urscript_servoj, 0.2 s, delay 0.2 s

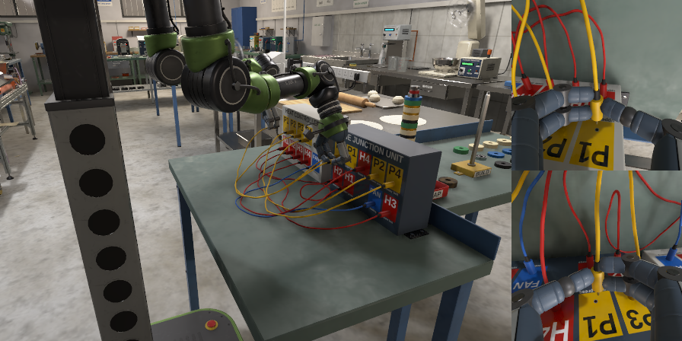R joints -25 1 90 -33 -94 -68, 477 -91 932, 16 15 -98, -10 99 14, 6, tips 0 -11 128, 12 11 130, -12 12 130. L joints 9 -3 95 -30 -77 -97, 480 315 932, 16 -15 -98, 9 99 -14, 6, tips 0 12 128, 12 -11 130, -12 -11 130. Torso joints 819. Base. Camera -60 -850 1280, 35 86 -37, 92 -38 -1
servoj([-0.4369, 0.0238, 1.5777, -0.5801, -1.6488, -1.1888]) # right
rq_move(244) # right
set_thumb([0.000, -0.011, 0.128]) # right
set_index([0.012, 0.011, 0.130]) # right
set_middle([-0.012, 0.012, 0.130]) # right
servoj([0.1610, -0.0550, 1.6646, -0.5165, -1.3389, -1.7002]) # left
rq_move(242) # left
set_thumb([0.000, 0.012, 0.128]) # left
set_index([0.012, -0.011, 0.130]) # left
set_middle([-0.012, -0.011, 0.130]) # left
set_torso([0.819])
set_base([0.000, 0.000, 0.0000])

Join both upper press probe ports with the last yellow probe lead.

servoj([-0.4105, 0.0775, 1.4914, -0.5670, -1.6276, -1.1956]) # right
rq_move(255) # right
set_thumb([0.000, 0.009, 0.112]) # right
set_index([0.012, -0.005, 0.120]) # right
set_middle([-0.012, -0.006, 0.119]) # right
servoj([0.1570, -0.0134, 1.5925, -0.5149, -1.3049, -1.7033]) # left
rq_move(255) # left
set_thumb([0.000, -0.002, 0.119]) # left
set_index([0.012, 0.000, 0.124]) # left
set_middle([-0.012, 0.001, 0.123]) # left
set_base([0.000, 0.000, -0.0001])
